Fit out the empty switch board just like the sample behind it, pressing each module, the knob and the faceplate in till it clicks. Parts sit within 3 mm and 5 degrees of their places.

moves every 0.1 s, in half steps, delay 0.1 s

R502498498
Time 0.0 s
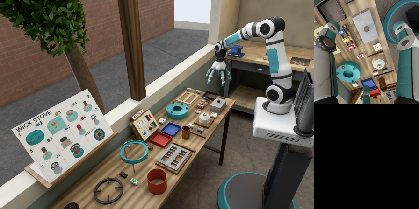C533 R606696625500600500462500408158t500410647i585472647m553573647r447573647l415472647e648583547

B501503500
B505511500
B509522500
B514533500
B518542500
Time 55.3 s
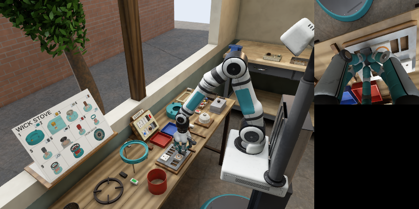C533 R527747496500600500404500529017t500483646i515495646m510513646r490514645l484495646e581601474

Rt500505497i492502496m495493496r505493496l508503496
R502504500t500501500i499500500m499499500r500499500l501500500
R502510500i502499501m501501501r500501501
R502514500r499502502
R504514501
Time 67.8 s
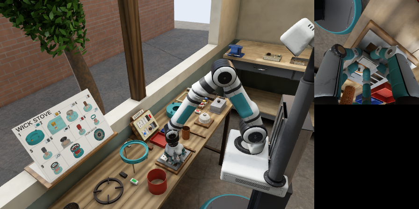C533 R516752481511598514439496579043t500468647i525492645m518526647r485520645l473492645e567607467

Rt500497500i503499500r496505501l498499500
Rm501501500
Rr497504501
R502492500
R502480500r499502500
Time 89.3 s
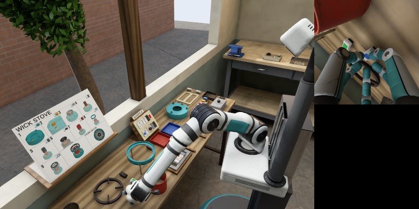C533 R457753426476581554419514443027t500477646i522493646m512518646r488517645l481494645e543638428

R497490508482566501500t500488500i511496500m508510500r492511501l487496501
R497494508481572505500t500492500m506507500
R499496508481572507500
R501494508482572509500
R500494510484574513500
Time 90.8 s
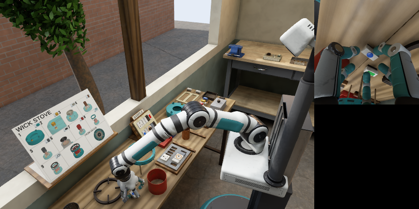C533 R456752429514597520441492580055t500464647i534489647m521529646r479529647l466489646e535643441

R500520510498518500500
R501526508498514500500
R501524504
R504518501
R504514501
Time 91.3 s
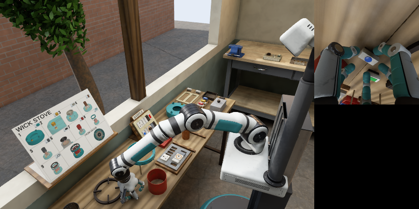C533 R456758431516597518449493586055t500464647i534489647m521529646r479529647l466489646e533647442

R502506500
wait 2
Rt500502500i499501500m499499500r501498500l501500500
Rt500505500i495502500m497497500r503496500l504501500
Rt500505500r503496500
Rt500505500i495501500m497496500r503496500l504501500
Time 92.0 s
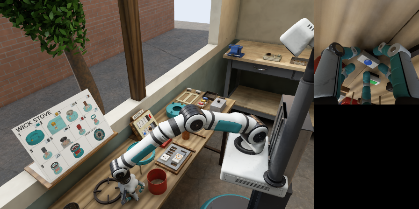C533 R456759431516597518449493586052t500466647i533489647m520528646r480528647l467489646e532648442

Rt500502500i498500500m499499500l501500500
Rt500505498i494502498m496495498r504495498l506502498
Rt500507497i492503496m495492496r505493496l508503497
R502494500
R502488500i495502498m496491497r503495498l505502498
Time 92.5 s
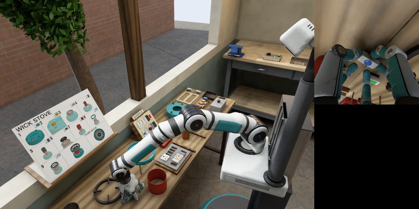C533 R456759431516597518449493585041t500471646i525492645m517525646r485521645l474492645e532648442

R504480501r502498499
R504476503t500506498r501499500
R502482502
hold
R502498500
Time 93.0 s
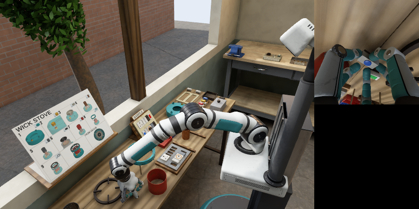C533 R456755431516597518449493585037t500471646i521493643m517525646r488517643l479493643e533646442

hold
R504492501
R504468501
R508442503
R520420515500498500500
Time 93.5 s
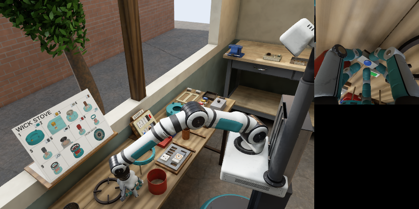C533 R456751431516597518449493585037t500471646i521493643m517525646r488517643l479493643e534644442

R538412529500496500500
R557424544502496500500
R574446557502496498500m498491497
R582468565500496498500
R586482565500496498500
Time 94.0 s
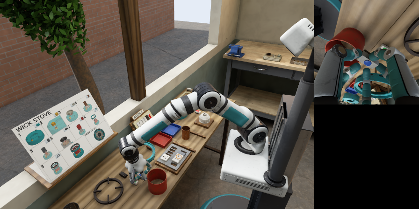C533 R468734440515597519446492584037t500471646i521493643m517525646r488517643l479493643e546625448

R588492568502496498500
R588496568502494498500
R590498568
R588502568500496498500
R586512565500496498500
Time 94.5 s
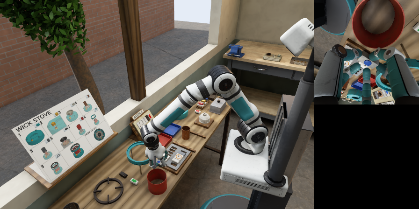C533 R494732461515597520442492581037t500471646i521493643m517525646r488517643l479493643e563610456

R583524563502496500500
R572544555502496500500
R556562542502496498500
R532562526
R514552511
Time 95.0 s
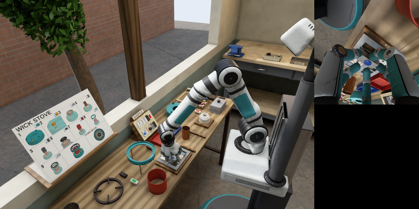C533 R512744475515596522439492579037t500471646i521493643m517525646r488517643l479493643e570605462

R504528501
R502508500
hold
hold
R502500502498498500500
R502504502
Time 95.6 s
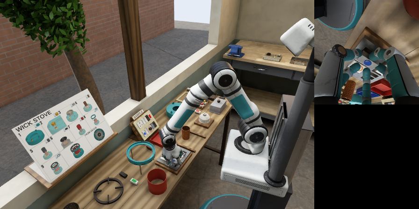C533 R513749476515596522439492579037t500471646i521493643m517525646r488517643l479493643e565608462

R502504502
R502504502
R502504500
R502504500
R502504500
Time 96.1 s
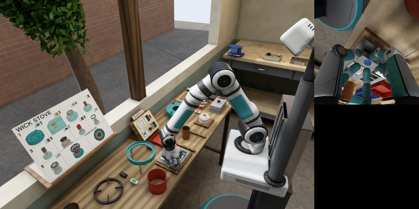C533 R513751476515596521438492578037t500471646i521493643m517525646r488517643l479493643e564609462

R502504502
hold
R504500501t500505498i498500499m498492497
hold
hold
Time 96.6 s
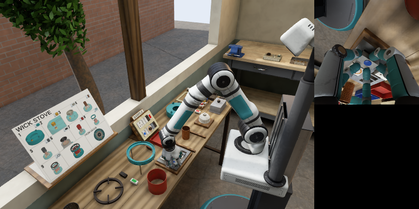C533 R513752476515596521438492578037t500471646i521493643m517525646r488517643l479493643e563609462

Rm499493498
Rt500501500i499500500m500498500
Rt500499500i501500500m500501500
Rr499501500l499500500
Rt500499500i501500500m501500500l498499500
Rt500499500i501499500m501500500r499502500
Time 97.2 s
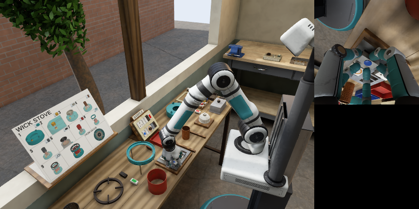C533 R513752476515596522438492578039t500470647i522493643m518526646r488517643l479493643e564609462

Rt500497500i503499500m502502500r498503500l497499500
hold
Rt500499500i503499501r498503501l497499501
Ri505498502m501500500r496505502l495499502
Ri506498502m500499500r496506503l494498503
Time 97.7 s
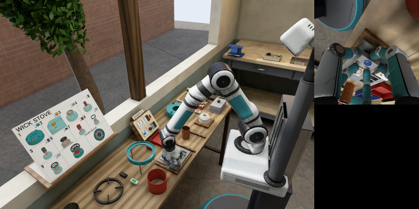C533 R513752476515596522438492578045t500467647i524492643m519528646r486520643l476492643e563609462

R502488502i505498502r496505502
R502478500498500502500t500502500i502500502r499502502l498499502
R500474500493500507500t500505500i497501501m498496500r502497501l503501501
R500480500486500512500t500508500i493503500m496494500r504494500l507502500
R502488500482500513500t500510500i490503500m494492500r506491500l510503500
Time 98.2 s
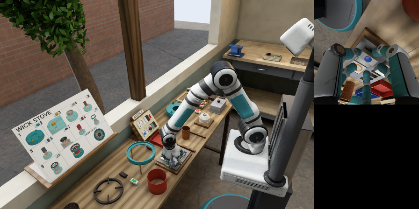C533 R512748476513597519438493578047t500469647i529490647m519526646r482525647l471491647e567607463

R500494500480500513500t500511500i489504500m493491500r507491500l511503500
R500498498480500513500i490503500m493490500r506492500l510503500
R500498500482500513500t500505500i495502500m497496500r503496500l505502500
Rt500504500i496501500m497496500r502497500l504501500
Rt500503499i496501498m498497498r502497498l504501498
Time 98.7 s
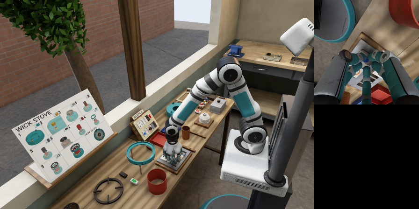C533 R512747475502600503438499579021t500482647i517494647m511516647r490515647l483494647e573604467

R502500500t500506497i491503496m495493496r505493496l508503496
R502500500t500501500i499500500m500499500r500499500l501500500
Rt500499501m500500501l498500501
R502500500
R504506501498500502500
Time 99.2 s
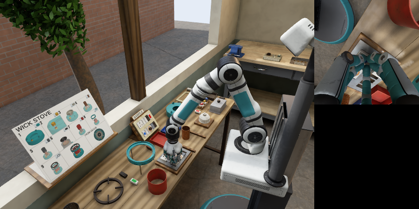C533 R512747475501600500438500579013t500486646i513496646m509512646r491511646l487496646e573604467

R504512501i501500500
R502514502
R502514502
R502516500
R502522500
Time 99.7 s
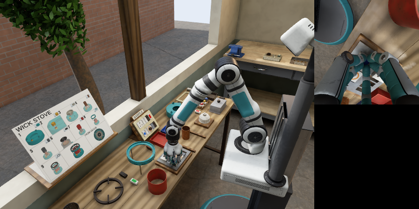C533 R512750475500600499438500579013t500485646i514495646m509512646r491511646l486496646e571605467

R504528501r500502501
R502526500l500499501
R502528500t500499501m500501501
hold
Rt500498501
Rr500502502l499499502
R502524500t500495502i503499500m502503502r499505502l497498502
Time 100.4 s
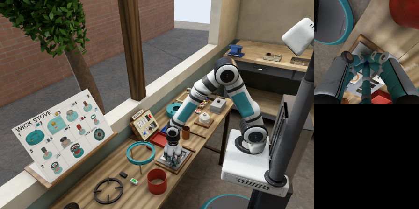C533 R512752475500600500438500579013t500486646i514495646m509512646r491511646l486496646e569606468

R502504500t500494502m503504502r498506502l496498502
R502478500t500499501i499500500m500501501r501502501l500499501
R498452500500496502500t500504501i496501501m498497501r502497501l504501501
R494436501500490500500
R474424498500484498500t500505499i495502500m497496499r503495499
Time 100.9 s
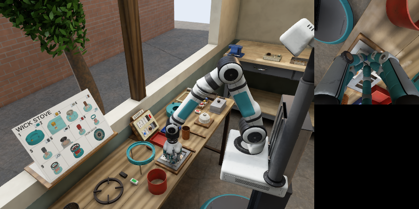C533 R511745475500600500437500577013t500486647i514495647m509512647r492512647l487495648e574604467

R450418494502480498500t500505498i494502497m496494497r504494497l506502497
R427430490502474498500t500502499i498501499m499498499r501498499l502501499
R413448489503472496500
R402466490505470497500t500501500
R399476487504468499500
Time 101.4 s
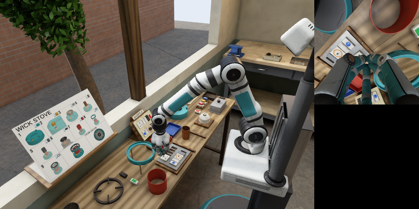C533 R493727472502600502421500561007t500488647i512496647m507509647r493510647l489496647e575603465

R399482487504468499500
R399484487504468501500
R399486487504468501500
R399490487504468501500
R401502487504468501500
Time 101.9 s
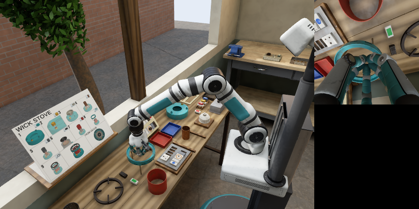C533 R464723468503600507406500534007t500488647i512496647m507509647r493510647l489496647e556614463

R403520488504468501500
R415546490506470501500
R430568492506472503500
R454582494504476503500
R476586498502480502500
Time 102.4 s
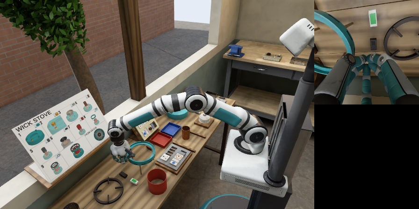C533 R440735465501599512400500506007t500488647i512496647m507509647r493510647l489496647e537635460

R490574500502484502500
R498554500502490502500
R502528500
hold
R504498501500500502500
